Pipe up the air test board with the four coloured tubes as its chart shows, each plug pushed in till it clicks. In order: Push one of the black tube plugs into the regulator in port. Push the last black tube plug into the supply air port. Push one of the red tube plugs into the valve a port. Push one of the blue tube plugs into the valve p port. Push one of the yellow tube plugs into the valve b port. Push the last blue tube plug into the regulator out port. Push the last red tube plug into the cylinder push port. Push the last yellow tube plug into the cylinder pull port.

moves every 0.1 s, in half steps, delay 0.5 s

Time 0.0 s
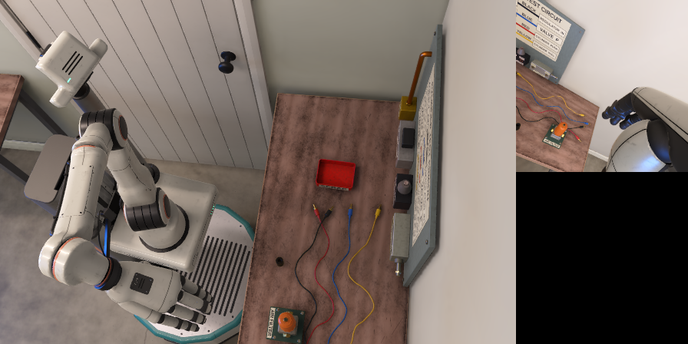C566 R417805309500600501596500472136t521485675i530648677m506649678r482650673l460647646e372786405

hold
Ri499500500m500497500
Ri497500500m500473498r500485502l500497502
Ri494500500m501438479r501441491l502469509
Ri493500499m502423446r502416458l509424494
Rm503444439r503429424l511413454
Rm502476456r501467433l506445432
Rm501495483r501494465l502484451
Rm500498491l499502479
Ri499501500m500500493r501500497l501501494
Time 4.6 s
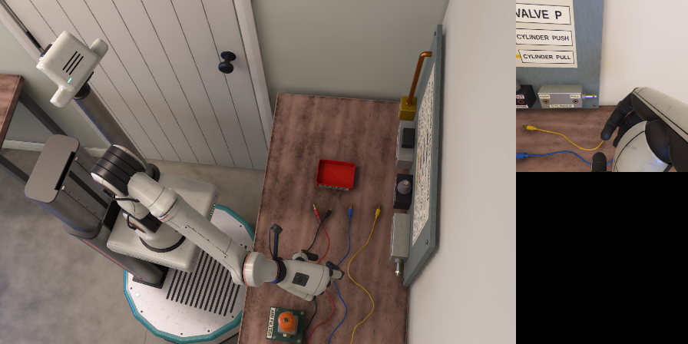C566 R501899348525586545587500451011t524543655i525589657m509561606r486557594l470555584e385784377

R497498499
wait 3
B499504500
B497514500
R499498503 B494529500
B491542500
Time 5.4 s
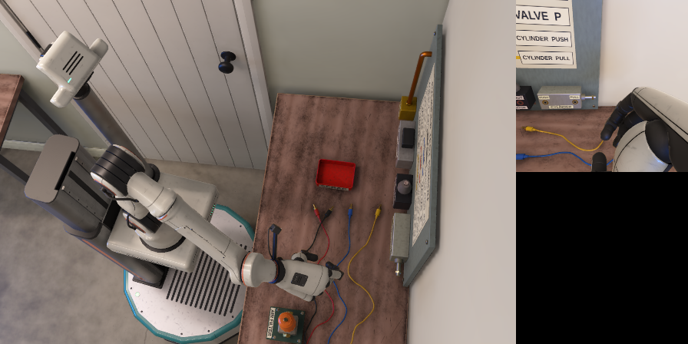C566 R501899348525586544587500451011t524543655i525589657m509561606r486557594l470555584e385784377

B488551500
B487554499
B488551499
B490545500
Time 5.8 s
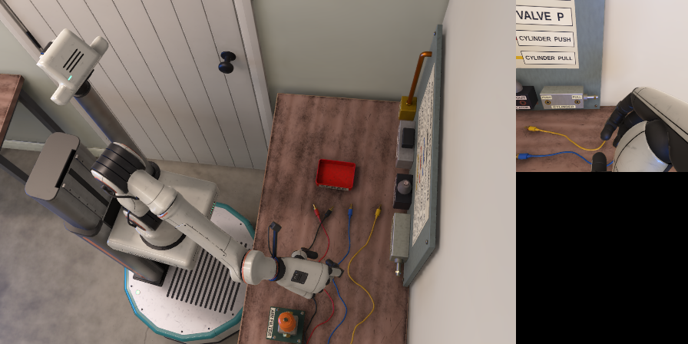C566 R502899353525586545587500451011t524543655i525589657m509561606r486557594l470555584e385784383

B493535500
B496521500
hold
hold
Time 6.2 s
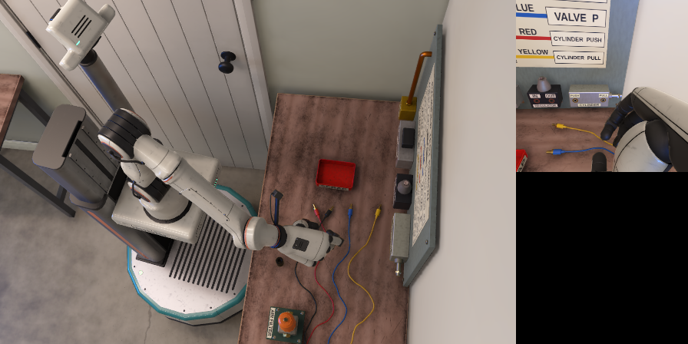C566 R503899377526586544587500450011t524543655i525589657m509561606r486557594l470555584e387784407

hold
hold
R499498503
hold
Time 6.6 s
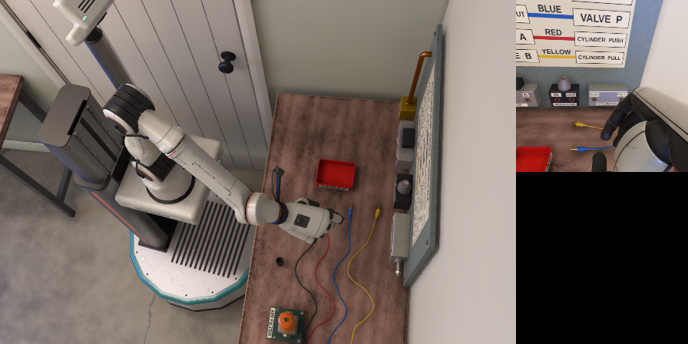C566 R504899388526586544587500450011t524543655i525589657m509561606r486557594l470555584e387784418

hold
hold
R498506501e500508500
R498522501e500524500
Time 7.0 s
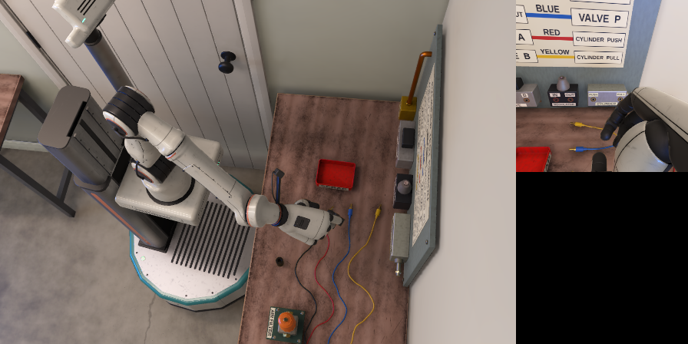C566 R504899387525586544587500450011t524543655i525589657m509561606r486557594l470555584e388784417

R498538501e502538499
R500546500e504542498
R499546498e504542498
R497538499e500540500
R498526501e493536504
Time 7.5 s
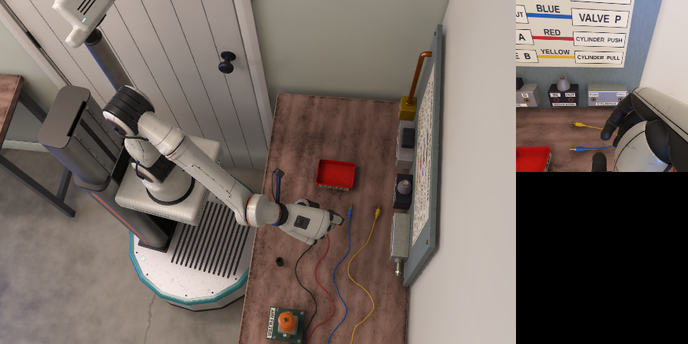C566 R504900388525586544587500450011t524543655i525589657m509561606r486557594l470555584e388786417

hold
hold
hold
hold
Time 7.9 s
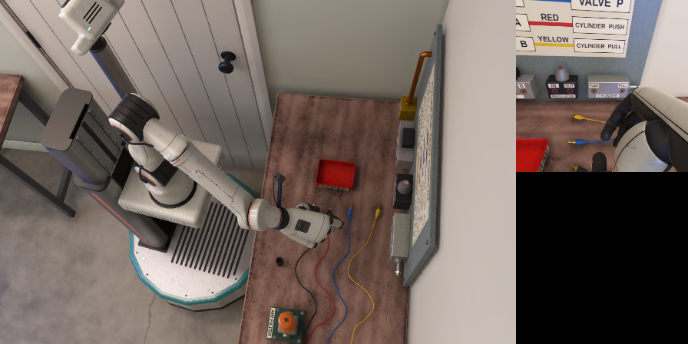C566 R504910387525586544587500451011t524543655i525589657m509561606r486557594l470555584e388796417

hold
R501512506500502500500
R504528511500506500500
R508542518500508500500
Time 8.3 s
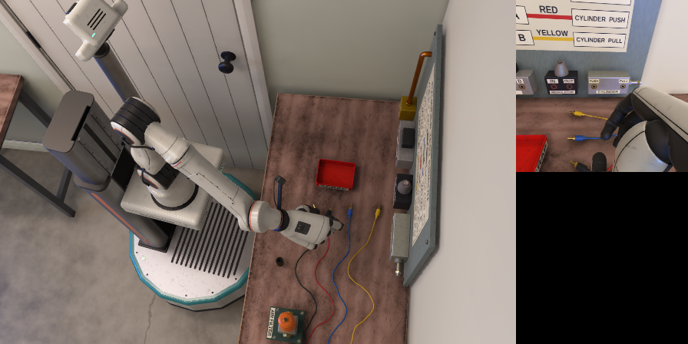C566 R504912388526586544587500450011t524543655i525589657m509561606r486557594l470555584e387798417

R508550523500510500500
R509556525500512500500
R509558525502510499500
R507554521500506500500
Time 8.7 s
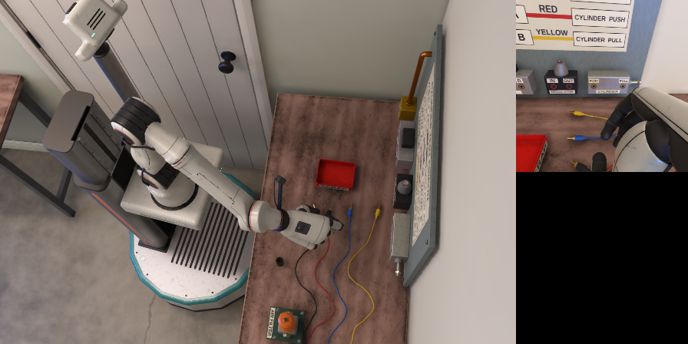C566 R505916389526586544586500449011t524543655i525590657m509561606r486557594l470555584e389798417

R504546516
R502534508499502498500
R500524504
R498516501
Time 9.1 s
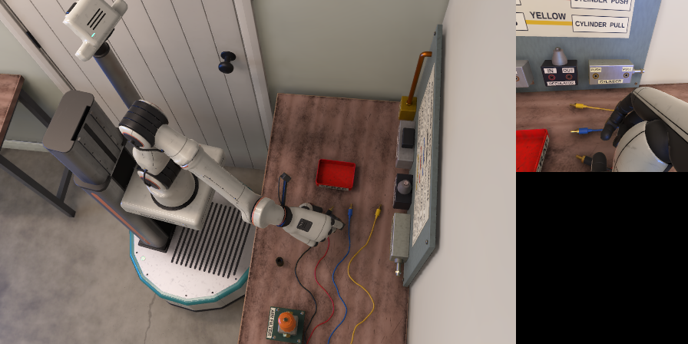C566 R507926393529586543582501443011t524543655i525590657m509561606r486557594l470555584e396800414

hold
Rt495497501
R494510501t494497502
Rt493497502
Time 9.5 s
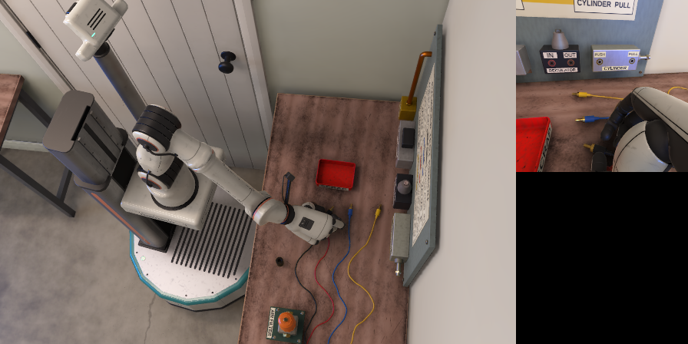C566 R508935396530586542581501441009t527545654i525589657m509561606r486557594l470555584e402801412

R495510503494498501500t492496502
R496510502489498506500t491496502
R496510502486500508500t491495502
R495508503485498506500t491495502
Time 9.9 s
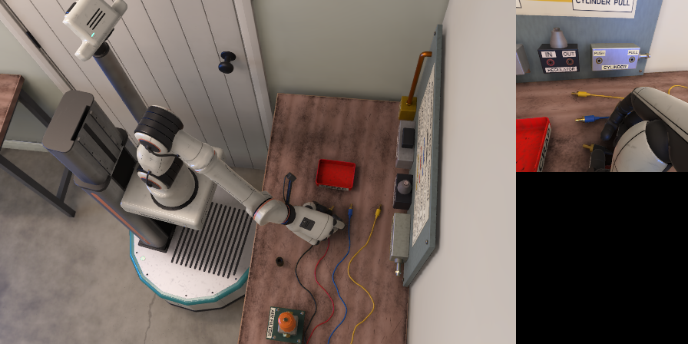C566 R508935396529586542581502441008t528546653i525590657m509561606r486557594l470555584e402801412

R494510501489498504500t491495502
R493510499t491495503
hold
Rt491495503
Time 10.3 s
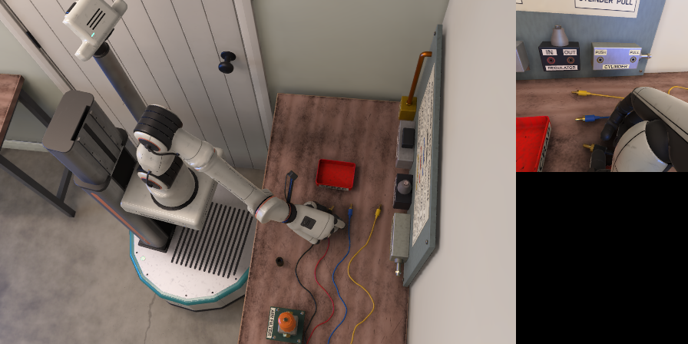C566 R508935396526589539581502441009t527545654i525590657m509561606r486557594l470555584e401801414

hold
R488506500
R485500502t490494503
R488500502
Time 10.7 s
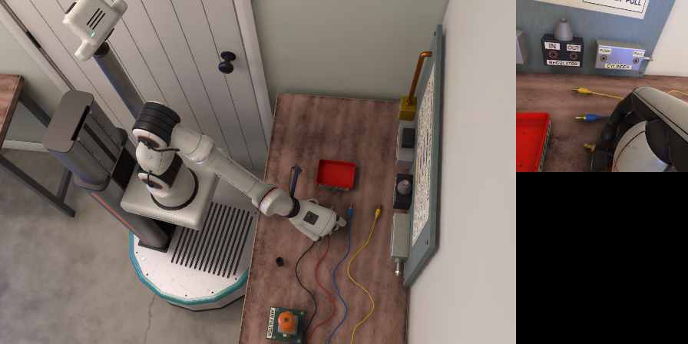C566 R508935396521592532581502442009t525545654i525589657m509561606r486557594l470555584e400801415

hold
Rt496493504
Rt498493504
Rt499494503
